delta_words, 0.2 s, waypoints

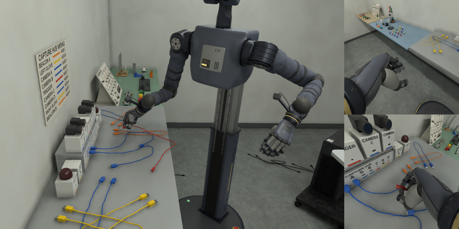R -219 669 1324, -33 91 -25, -47 8 88, 0, tips 18 36 106, 19 56 108, 6 40 64, -10 38 59, -21 38 54. L 391 534 949, -49 85 17, 33 0 94, 30, tips 15 -24 124, 21 -69 125, 4 -69 125, -12 -70 122, -27 -72 109. Base. Camera 776, 2 40 92, 100 -5 0

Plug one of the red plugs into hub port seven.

R left 29 down 11 away 15 tipaway 1 cw 9 tipleft 2t503521486i505479484m500500500r500500500l501500500 L right 0t500500500i500500500m500500500r500500500l500500500 B500500500
